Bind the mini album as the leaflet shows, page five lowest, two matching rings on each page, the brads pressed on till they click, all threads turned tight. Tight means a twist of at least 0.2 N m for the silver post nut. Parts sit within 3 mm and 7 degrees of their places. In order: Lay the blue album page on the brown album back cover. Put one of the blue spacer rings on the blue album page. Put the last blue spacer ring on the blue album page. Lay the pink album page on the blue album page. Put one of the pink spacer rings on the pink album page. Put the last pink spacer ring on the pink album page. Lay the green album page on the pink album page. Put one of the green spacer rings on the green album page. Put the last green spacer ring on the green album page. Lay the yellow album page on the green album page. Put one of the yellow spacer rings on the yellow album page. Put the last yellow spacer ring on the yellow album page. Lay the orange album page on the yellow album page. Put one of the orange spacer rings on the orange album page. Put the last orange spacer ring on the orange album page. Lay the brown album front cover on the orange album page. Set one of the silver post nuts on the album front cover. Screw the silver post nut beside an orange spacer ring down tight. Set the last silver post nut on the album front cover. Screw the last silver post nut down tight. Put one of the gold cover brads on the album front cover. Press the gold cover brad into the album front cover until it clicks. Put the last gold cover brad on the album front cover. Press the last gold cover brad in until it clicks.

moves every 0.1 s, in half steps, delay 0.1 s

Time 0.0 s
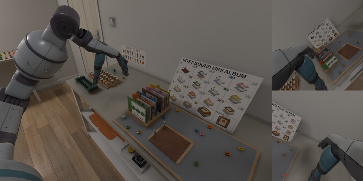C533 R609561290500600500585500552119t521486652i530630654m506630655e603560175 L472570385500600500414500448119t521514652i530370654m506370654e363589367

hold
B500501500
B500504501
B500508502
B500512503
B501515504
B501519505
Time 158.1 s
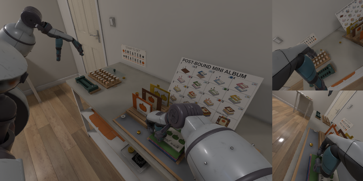C533 R519634358498600503453496588007t524538634i526575636m509555581e556579223 L396570460500600500424500436119t521514652i530370654m506370654e292589424

Rt501500500m500500508
Rt500501500m500500507
Rt500501500m500499506
hold
hold
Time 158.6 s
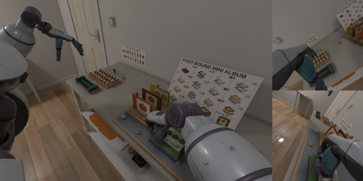C533 R519634358498600503453496588009t524537633i526579636m509554592e556579223 L396570460500600500424500436119t521514652i530370654m506370654e292589424

R500486500
R500472500
R500458500e501478503
R500456500
R500460500
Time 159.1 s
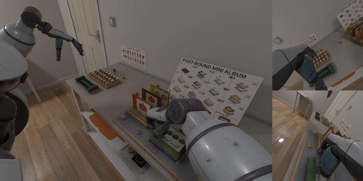C533 R519626358498600503453496588009t524537633i526579636m509554593e556575223 L396570460500600500424500436119t521514652i530370654m506370654e292589424

R500472500
R500484500
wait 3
Rt500500501i500501502
R500500500t500492510i497512512
Rt501477519i496530519
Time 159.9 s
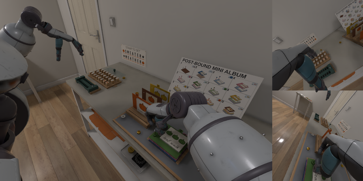C533 R519622358498600503453496588009t524537634i526580637m509554593e556574223 L396570460500600500424500436119t521514652i530370654m506370654e292589424

Rt501459518i496542514
Rt500461510i499536505
Rt497472500i500518499
Ri500508499
Rt497494498
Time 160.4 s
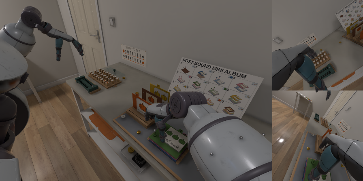C533 R519622358498600503453496588078t524492653i522627653m509554593e556574223 L396570460500600500424500436119t521514652i530370654m506370654e292589424

hold
hold
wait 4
R500496500t500503501i500499500
R502480505501504503500t500510502i500496501
R504460511500508504500t500513502i500494501
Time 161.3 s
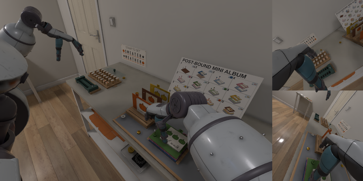C533 R519622358498600503453496588082t521487652i522625654m509554593e556574223 L396570460500600500424500436119t521514652i530370654m506370654e292589424

R505438518501512507500t500514501i500494500e502476510
R506422525502514510500t500512500i500494499e503468512
R508418532502520514500t500510500i500496498
R510428537501524518500t500510500
R512448541503528519500t500510500i499496499
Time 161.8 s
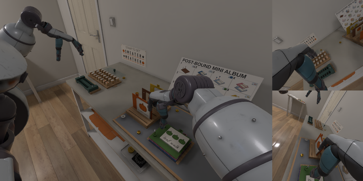C533 R520604364490599505466492594056t521507653i522612655m509554593e557567228 L396570460500600500424500436119t521514652i530370654m506370654e292589424

R513468543503528519500t500510500i499493500
R513486543502530521500t500509500i500490500
R513496543504530521500t500509500i500490500e502496514
R513500543504530520500t500508500i500489500
R511500543504530520500t500508500i500489500
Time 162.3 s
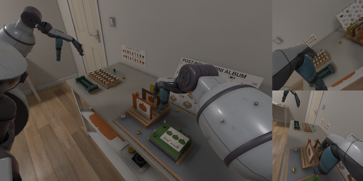C533 R523598375474596512494486599036t521521653i521601655m509554593e558566232 L396570460500600500424500436119t521514652i530370654m506370654e292589424

R511502543503530519500t500509500i501489500
R511504543503530519500t500509500i501489500
R511502544504530520500t500510500i501489500
R511502543504530520500t500510500i501489500
R511502543503530519500t500502500i500495500
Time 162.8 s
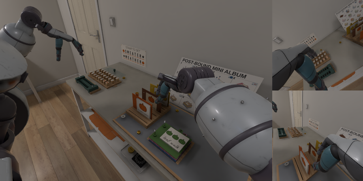C533 R526598387461589522523486596014t521534654i523584655m509554593e559567237 L396570460500600500424500436119t521514652i530370654m506370654e292589424

R510502542503530519500t501509497i502489497m500500499e503494523
R511502543504530520500t500501500i500498500m500501500e503494519
R511502543504530520500t500501500i500498500
R509502544502530521500t501511497i502490497m500500498
R509502544502532521500t500499500i500501500m500500501
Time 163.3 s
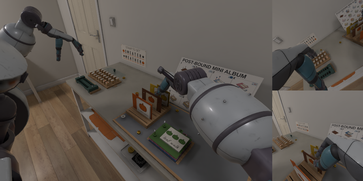C533 R528598399453581536550491586006t522539653i524576654m509555593e560567244 L396570460500600500424500436119t521514652i530370654m506370654e292589424

R510502542503532519500t500502500i500499500m500500501
R510504542503530519500t501511497i502490497m500500498
R510502542503530519500t503527490i505474490m500499496
R509502544503530519500t499496501i499504502m500500501e502506534
R510504542503530519500
